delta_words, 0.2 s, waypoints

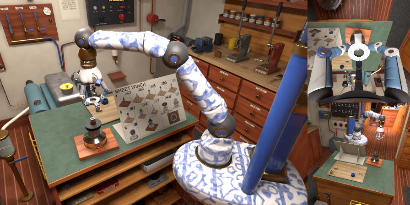R -240 466 764, -1 100 0, -100 -1 -6, 50, tips 0 -33 146, 29 16 146, -28 17 147. Base. Camera 793, 2 53 85, 100 -3 0

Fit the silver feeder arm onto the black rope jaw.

R left 10 down 30 away 20 tipaway 0 close 15t500513496i483491493m517491494 B500499500
